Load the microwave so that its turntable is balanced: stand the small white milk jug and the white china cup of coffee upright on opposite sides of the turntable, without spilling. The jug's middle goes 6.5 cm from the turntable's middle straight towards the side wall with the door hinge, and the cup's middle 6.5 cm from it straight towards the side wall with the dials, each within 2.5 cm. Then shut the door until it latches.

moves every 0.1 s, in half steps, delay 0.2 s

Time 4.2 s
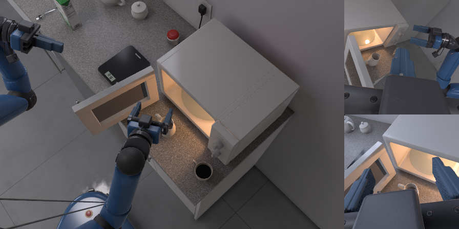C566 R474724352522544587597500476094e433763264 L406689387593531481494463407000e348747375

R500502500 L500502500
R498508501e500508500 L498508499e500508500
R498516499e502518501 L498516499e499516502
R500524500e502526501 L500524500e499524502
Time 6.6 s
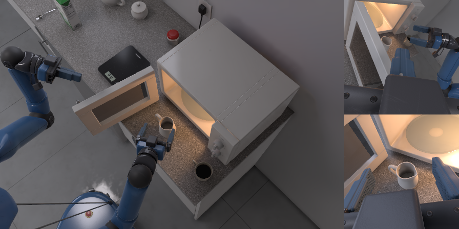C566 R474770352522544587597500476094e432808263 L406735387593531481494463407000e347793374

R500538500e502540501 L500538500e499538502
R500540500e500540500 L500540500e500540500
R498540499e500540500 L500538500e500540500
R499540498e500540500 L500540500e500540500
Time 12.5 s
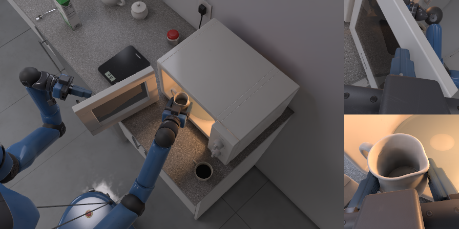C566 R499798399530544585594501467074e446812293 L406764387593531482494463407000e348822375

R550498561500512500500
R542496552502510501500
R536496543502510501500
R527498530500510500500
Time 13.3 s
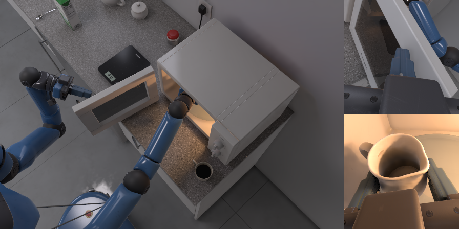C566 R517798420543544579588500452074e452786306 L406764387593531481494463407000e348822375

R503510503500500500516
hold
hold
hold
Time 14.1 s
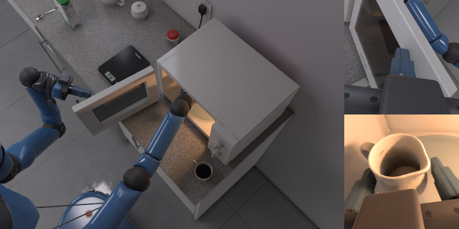C566 R518800422543544579588500452090e452783307 L406764387593531481494463407000e348822375

R489494479
R478490459
R470496442
R463496428
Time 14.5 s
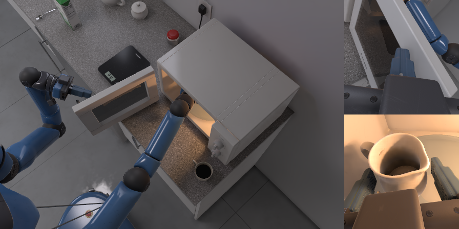C566 R517800419543544579588500452090e451792304 L406764387593531481494463407000e348822375

R460500415499496502500
R462498407499490502504
R470498403498488499500
R479498399498486499500
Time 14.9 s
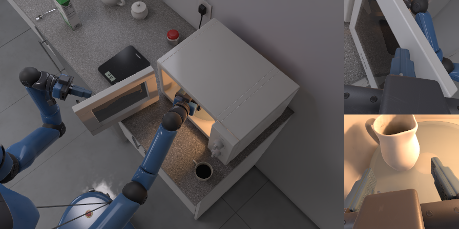C566 R508799403541544580589500454090e447812294 L406764387593531481494463407000e348822375

R483496398498486499500
R486496397499488498500
R485496399499488498500
R485496399498488499500
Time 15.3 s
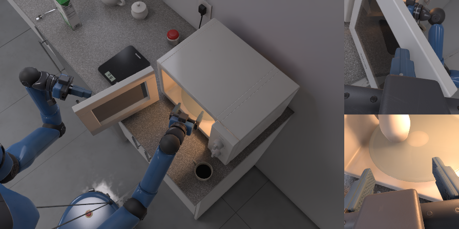C566 R503798380534544583593499462094e446824281 L406764387593531481494463407000e348822375

R486498397498488499500
R488498397498488499500
R494496397499488498500
R502496397499488498500
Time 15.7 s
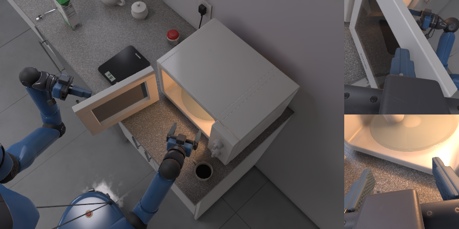C566 R500797358527545585596497471094e446831269 L406764387593531481494463407000e348822375

R516496399499490498500
R530496402499492498500
R539502405497492497500
R545508408497492497500
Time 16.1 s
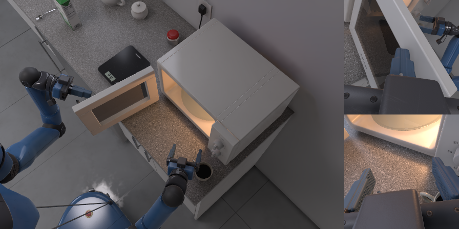C566 R501796336522545587597495478094e449834257 L406764387593531481494463407000e348822375

R546520413498492501500
R542534418497490505500
R529538435498490508500
R518534455497492510500
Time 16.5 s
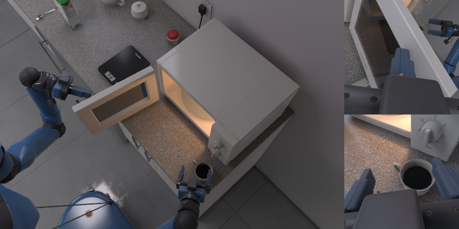C566 R511799316516547587599495485094e454834247 L406764387593531481494463407000e348822375

R510522476498496508500
R504508493
hold
hold
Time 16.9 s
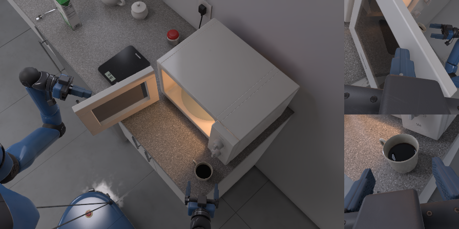C566 R514805307509548587599500490094e454834243 L406764387593531481494463407000e348822375

R504516518500490500500
R508532539500480500500
R507538560500476500500
R503534569500478500500
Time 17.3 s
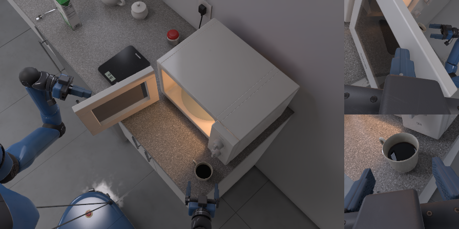C566 R515808310504548588600500495094e455833244 L406764387593531481494463407000e348822375

R498524562
R498514547
R498506524500500500500
hold
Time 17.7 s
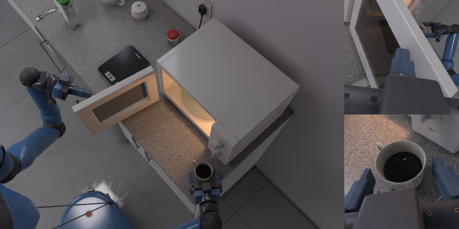C566 R516815322493548587600500507094e457831249 L406764387593531481494463407000e348822375

hold
R501498498500500500460
R500500500500500500460
R500500500500500500460
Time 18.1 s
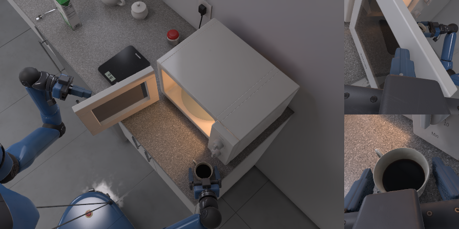C566 R515815325493548587600500508094e457831250 L406764387593531481494463407000e348822375

hold
R500498500500500500460
R500498500500500500490
R498496499501500498490
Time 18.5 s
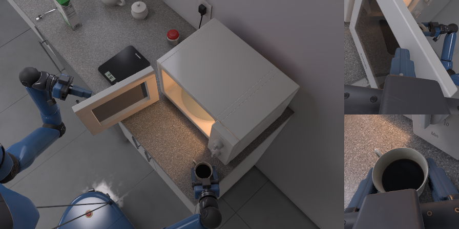C566 R516816325493548587600500508074e457831250 L406764387593531481494463407000e348822375

R493484502501502498490
R485468509500506500500
R472458522500510500500
R463454532500514500500
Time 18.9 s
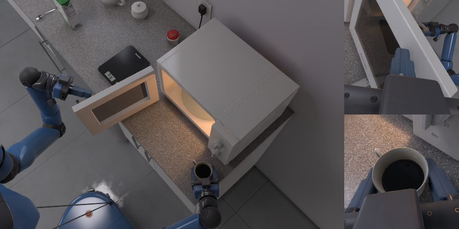C566 R515813326495548587600500506074e457831251 L406764387593531481494463407000e348822375

R466460535500516500500
R473472530500514500500
R485486517
hold
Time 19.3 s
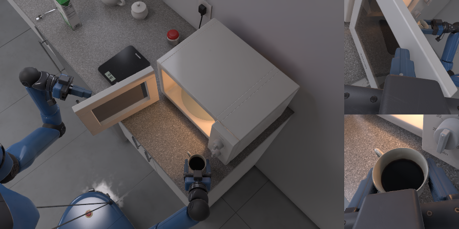C566 R508805333504549587600500495074e454832256 L406764387593531481494463407000e348822375

R500498500502500501500
hold
hold
hold
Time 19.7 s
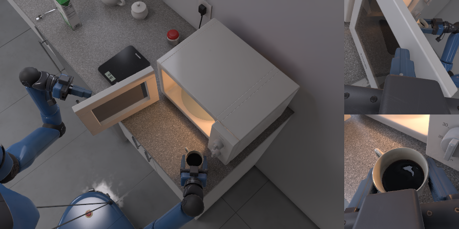C566 R507804334506548587600500493074e453832256 L406764387593531481494463407000e348822375

hold
R501498498
hold
hold
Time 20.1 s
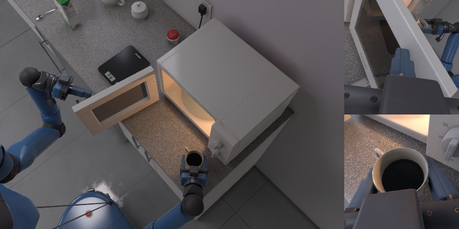C566 R507804334505548587600500494074e453832256 L406764387593531481494463407000e348822375

hold
R490492516500506500500
R482484537500514500500
R482480561500524500500
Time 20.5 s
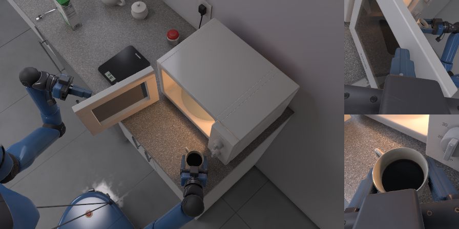C566 R507804335506548587600500493074e453832257 L406764387593531481494463407000e348822375

R487482579500530500500
R499486589500532500500
R513490592501534498500
R524494589501536498500
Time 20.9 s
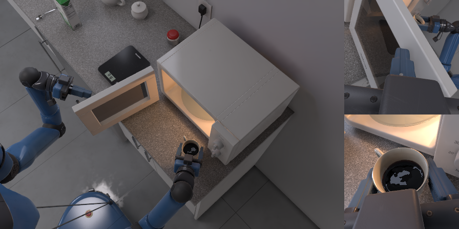C566 R504800349522549584597501474074e449830267 L406764387593531482494463407000e348822375

R531496587500536500500
R540496585502534501500
R547498581501534498500
R556498577501534498500
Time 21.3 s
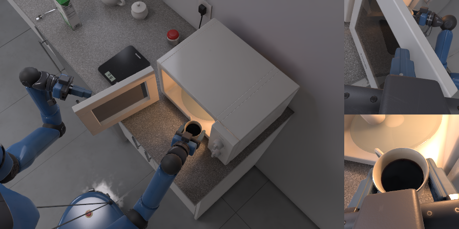C566 R510800369544549576587500450074e447823281 L406764387593531482494463407000e348822375

R563496574500532500500
R566496565500528500500
R564496554502524501500
R559496542502520501500
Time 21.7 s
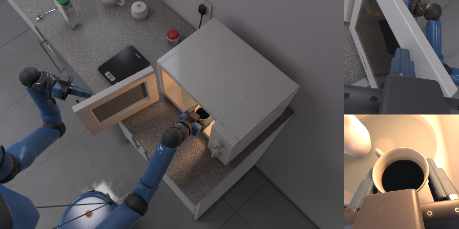C566 R523800387561549563572500430074e449809294 L406764387593531482494463407000e348822375

R552496532500516500500
R541498523500512500500
R531498516501508498500
R524502510
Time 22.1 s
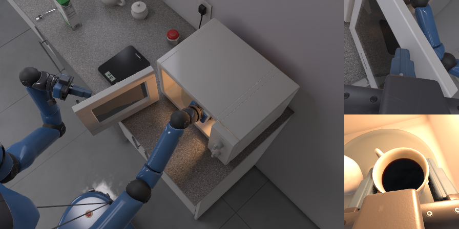C566 R535800396569549554561500421074e453795301 L406764387593531482494463407000e348822375

R519506507500502500500
R512510503
R504510501500500500516
R502506501
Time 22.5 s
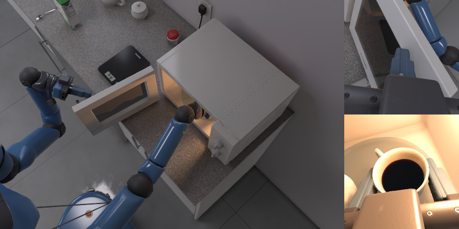C566 R540801399571548552559500419074e455789303 L406764387593531481494463407000e348822375

hold
hold
hold
hold
